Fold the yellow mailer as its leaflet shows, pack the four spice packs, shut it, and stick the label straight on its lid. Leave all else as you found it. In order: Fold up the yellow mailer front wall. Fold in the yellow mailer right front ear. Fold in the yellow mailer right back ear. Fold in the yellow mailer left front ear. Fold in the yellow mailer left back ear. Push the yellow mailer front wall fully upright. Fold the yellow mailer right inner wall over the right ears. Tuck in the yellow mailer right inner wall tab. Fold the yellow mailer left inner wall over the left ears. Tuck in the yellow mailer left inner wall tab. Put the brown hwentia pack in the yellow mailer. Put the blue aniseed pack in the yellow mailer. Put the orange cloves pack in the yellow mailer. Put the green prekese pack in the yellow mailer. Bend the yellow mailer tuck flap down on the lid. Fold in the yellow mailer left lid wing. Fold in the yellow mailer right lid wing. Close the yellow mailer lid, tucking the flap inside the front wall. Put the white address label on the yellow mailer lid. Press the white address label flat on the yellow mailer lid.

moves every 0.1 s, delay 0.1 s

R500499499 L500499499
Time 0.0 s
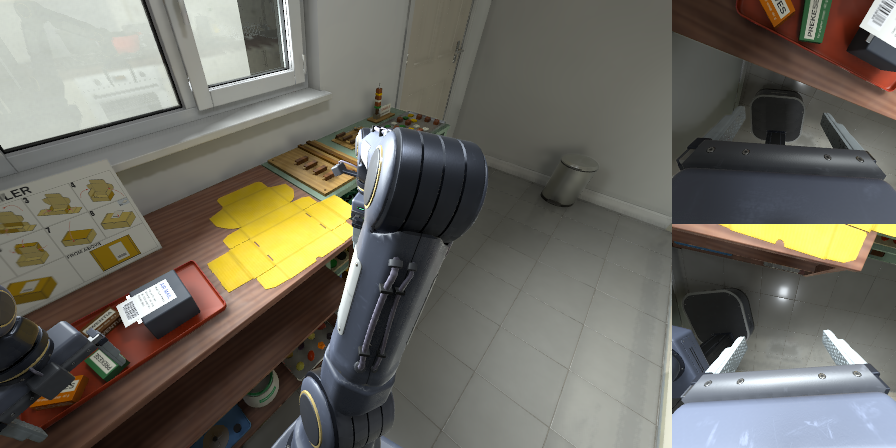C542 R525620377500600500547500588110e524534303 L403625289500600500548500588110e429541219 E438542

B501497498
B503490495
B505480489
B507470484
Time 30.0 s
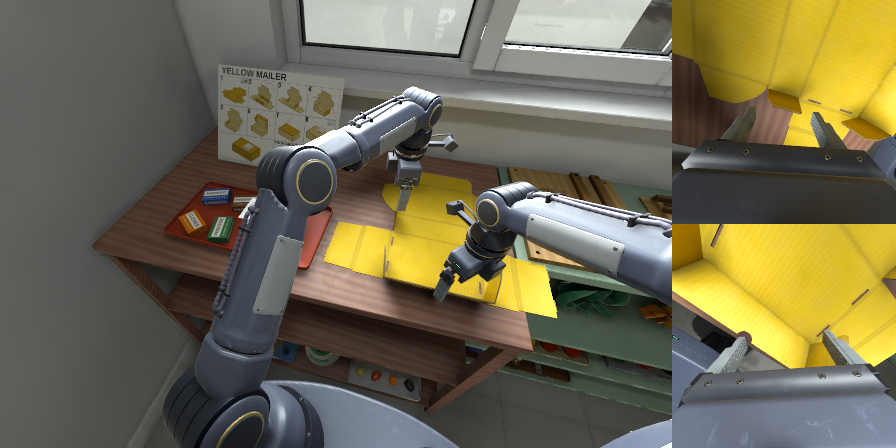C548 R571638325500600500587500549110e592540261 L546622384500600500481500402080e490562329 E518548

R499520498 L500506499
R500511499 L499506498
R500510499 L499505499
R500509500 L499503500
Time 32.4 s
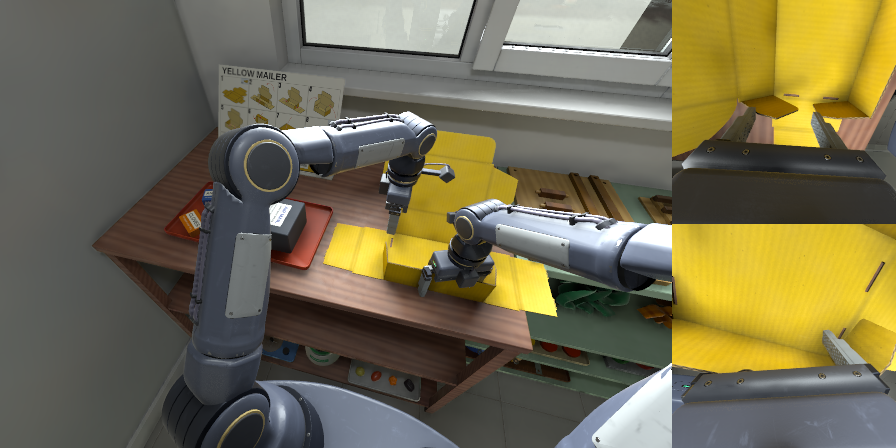C548 R569646330502600500599498511110e589542270 L541626368501600502472503404080e478551322 E518548

L493506477
L494509481
L495510485
L496510489
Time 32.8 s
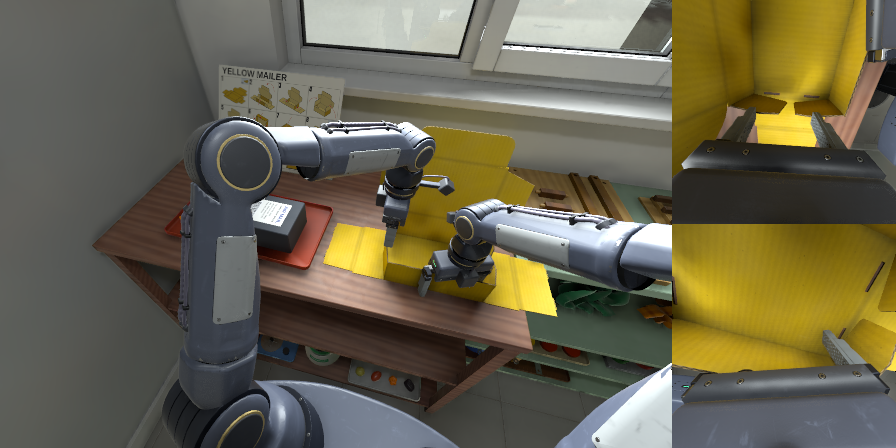C548 R569646331502600500599498511110e589542270 L538627359501600502471502404080e474546318 E518548

L497510493
L498509497
hold
hold
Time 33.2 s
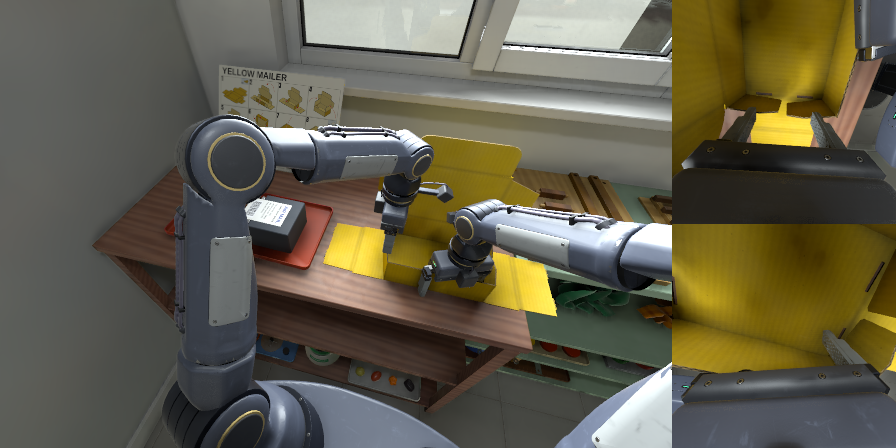C548 R569646331502600500599498511110e589542270 L538628356501600502471502404079e473545318 E518548

R500482496500490502460 L498509496498500501495
R502457491500480502460 L498509495
R504440491500486502460
R510441496500497501460
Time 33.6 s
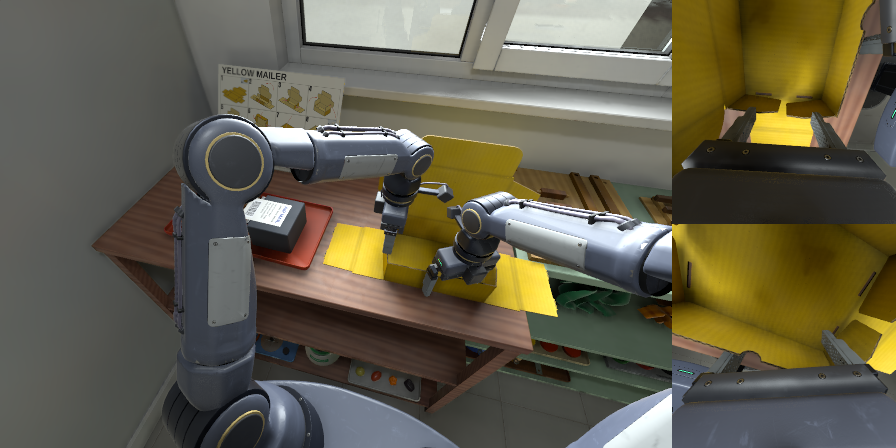C548 R570634328501600500596499528093e590538259 L537628355501600501471501404073e472545317 E518548

R529459500500506500460
R550481501499512500465
R562493502499515500500
R562497502500514500500
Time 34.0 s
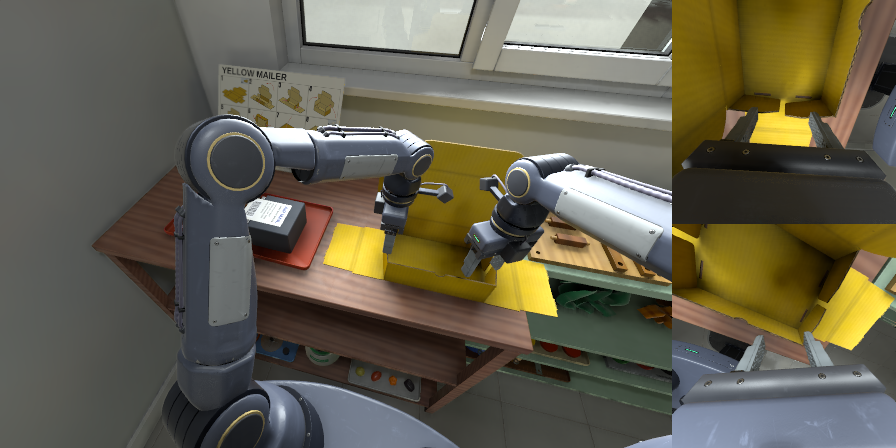C548 R585619328500600500598500518042e593537253 L537628355501600500471501404073e473545317 E518548

R564499502500515500500
R564502501500515500500
R562510500500515499500
R559517499500515499500e519513511
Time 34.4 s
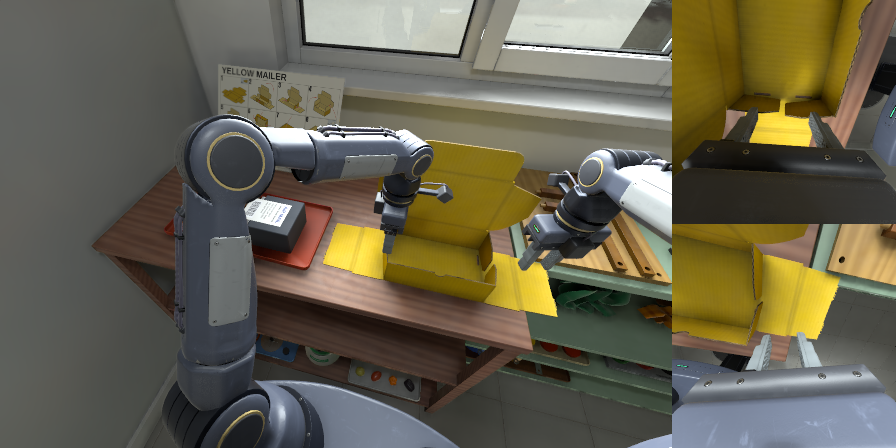C548 R609620329499600500600501499036e596540254 L537628355501600500471501404073e473545317 E518548

R557524499501514499500
R552530498501513499500
R534539499500509500500
R516544500500505500500
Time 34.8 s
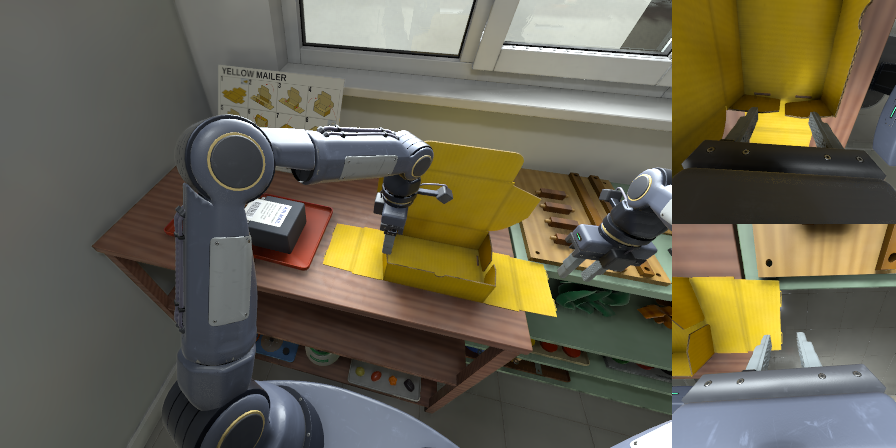C548 R634630328500600500598500478036e604546259 L537629355501600500471501404073e472545317 E518548

R506533500
R501515500
R499504500
R499500499
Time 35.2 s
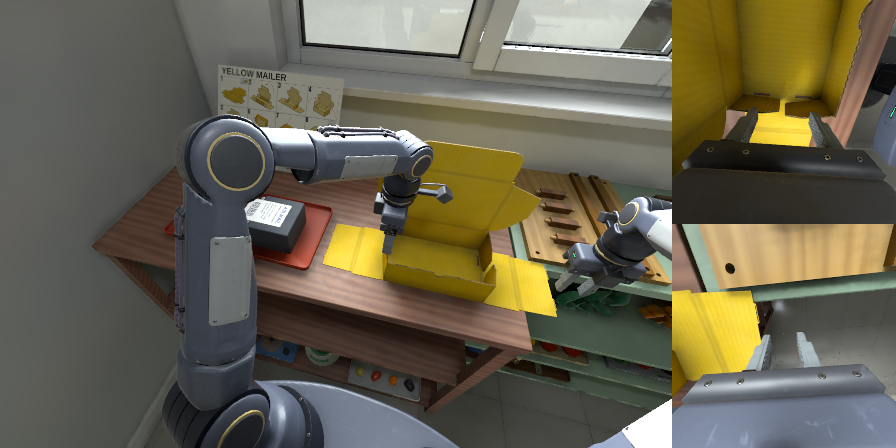C548 R638644328500600500597500474036e608551264 L537629355501600500471500404073e472545317 E518548

hold
hold
R499499500500501500500
hold
R498505500
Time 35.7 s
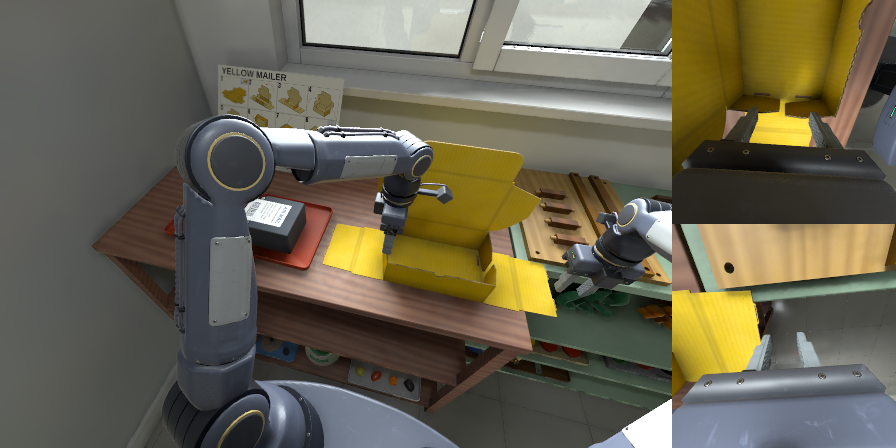C548 R638644328500600500596500473036e608551264 L537629355501600500471500404073e472545317 E518548

R496516499
R494519500
R494511501
R494499501
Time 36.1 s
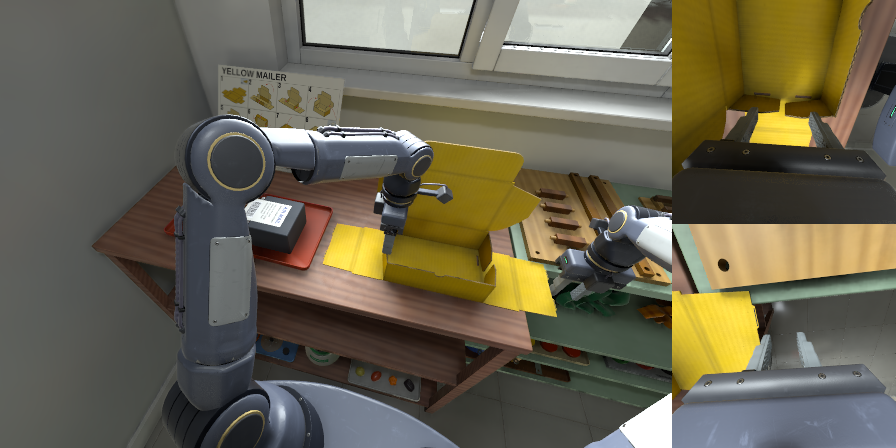C548 R637649328500600500596500473036e609553266 L537629355501600500471500404073e472545317 E518548

R496489500501500502500
R495481500502500506500
R494475501503500510500 L499507497
R493473502503500512500
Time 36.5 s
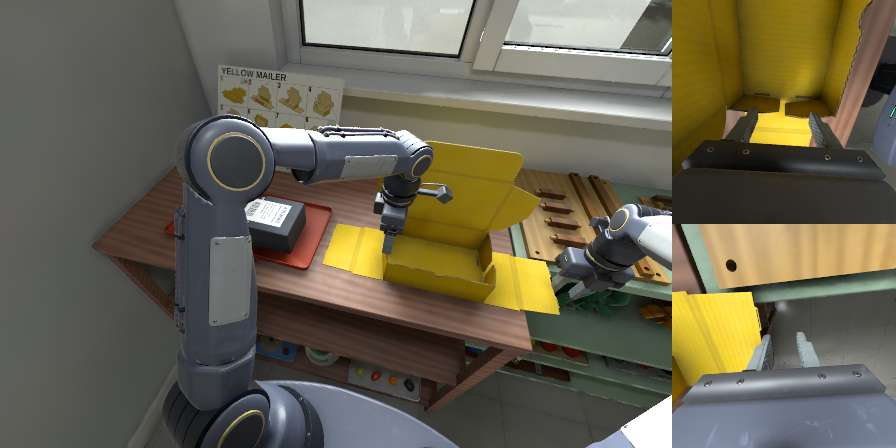C548 R636646329496600501596504473036e609552264 L537629355501600500471500404073e472545317 E518548

R492475502504499512500
R490476502504500513500
R487476502504500514500
R485477503503500513500
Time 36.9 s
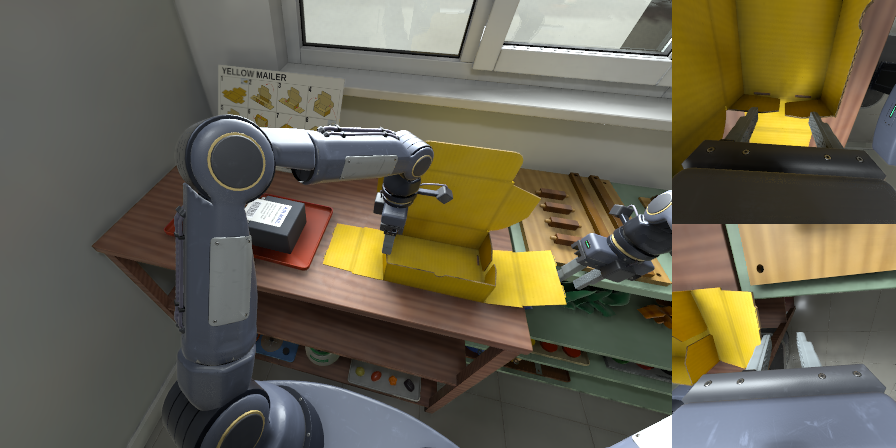C548 R632634330476597507593525474036e611552260 L537629355500600500471500404074e472545317 E518548

R483477504503500512500 L499507497500500500500
R480479505503500511500
R478479506503500510500
R475481506502500508500
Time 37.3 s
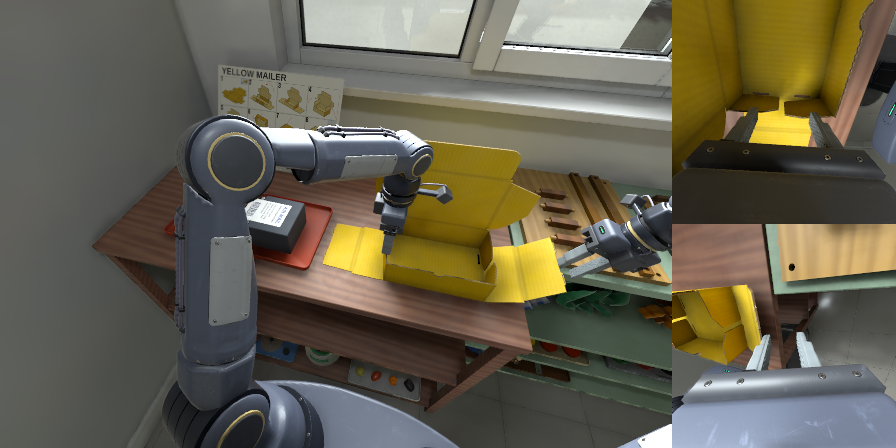C548 R626626332461591511588540476036e612552259 L537628355500600500471500404074e472545317 E518548

R473483507502500506500 L499507498
R470488507501500505500
R468493508501500504500
R467498509
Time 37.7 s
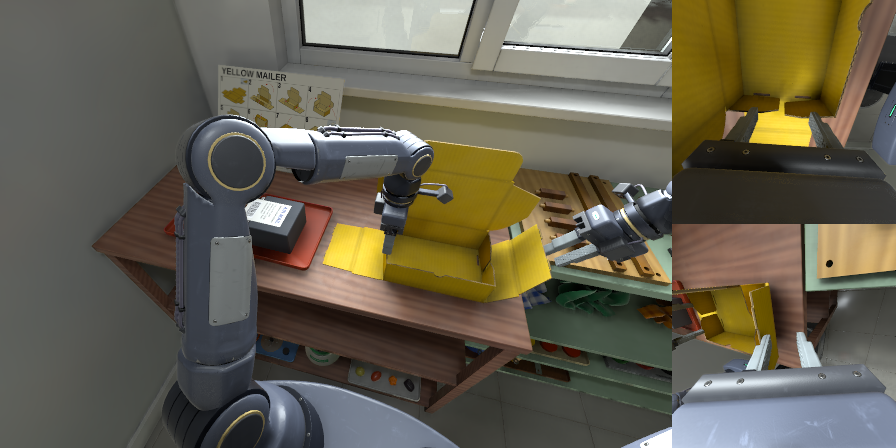C548 R615619335452587513584550477036e610550258 L537629355501600500471500404073e472546317 E518548

R468502509502501502500
R470506510504502502500
R473509510505503501500
R478512510507504500500
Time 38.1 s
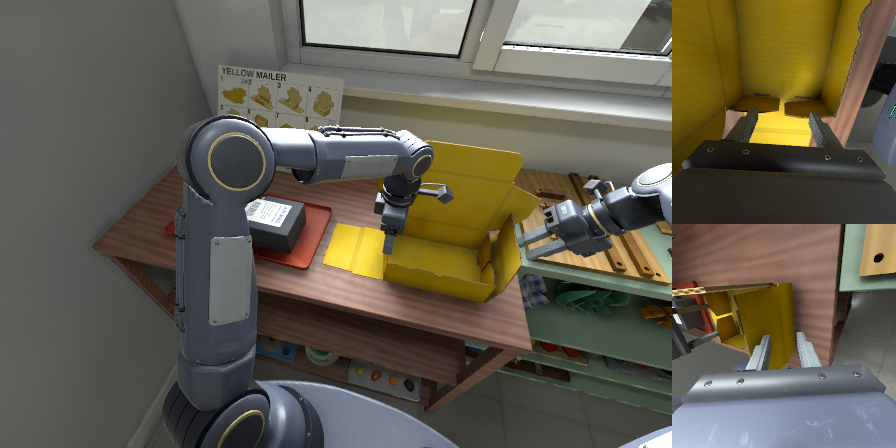C548 R600621340449584518581554477036e607547258 L537629355501600500471500404073e472545317 E518548

R482515510508505498500
R485517509508506494500
R486517510507506489500
R490516510506506484500
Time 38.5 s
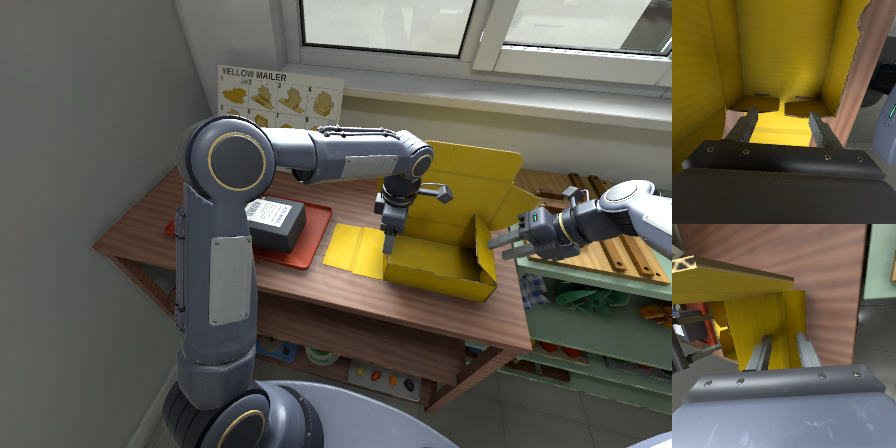C548 R593626343453584529582553477037e606546256 L537629355501600500471500404073e473546317 E518548

R494516508505505480500
R498517505504504478500
R501517504504503477500
R502519504504502478497
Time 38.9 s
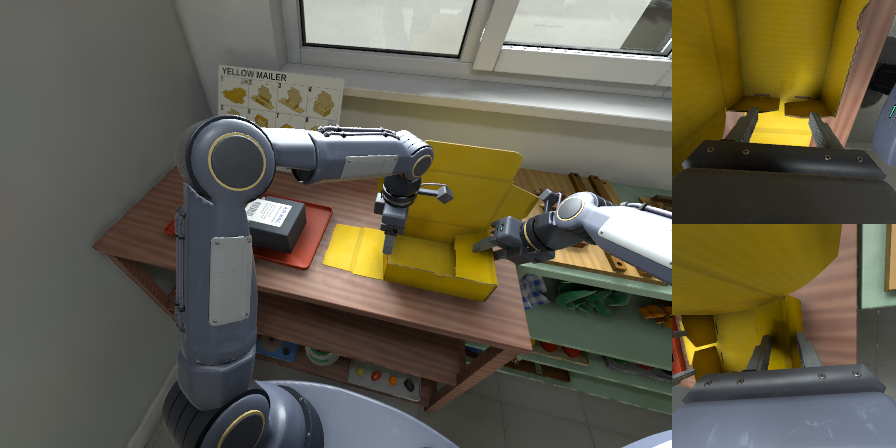C548 R591633347483591539592528474037e596540257 L537629355501600500471500404073e473546317 E518548

R503520504504501478500
R504518504503501482500
R505514503502501488500
R505509502501501494500
